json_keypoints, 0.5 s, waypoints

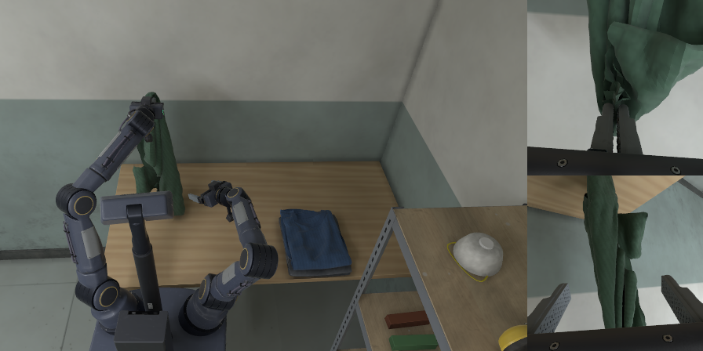R 421 -128 394, 65 60 -48, -68 73 0, 100. L 630 70 643, 96 0 -26, 0 100 0, 4. Base. Camera -730 -224 1603, 71 -8 -70, -3 -100 8
{"right": {"points": [343.4, -199.2, 451.2, 461.6, -171.6, 394.2, 380.5, -83.7, 394.0]}, "left": {"points": [514.3, 70.0, 674.4, 630.0, 82.1, 642.6, 630.1, 58.4, 642.7]}, "base": [0.0, 0.0, 0.000]}

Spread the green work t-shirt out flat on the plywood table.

{"right": {"points": [345.4, -201.7, 455.4, 466.2, -171.5, 405.6, 385.1, -83.6, 405.7]}, "left": {"points": [507.7, 61.2, 688.2, 624.1, 77.0, 662.0, 625.1, 57.0, 661.9]}}
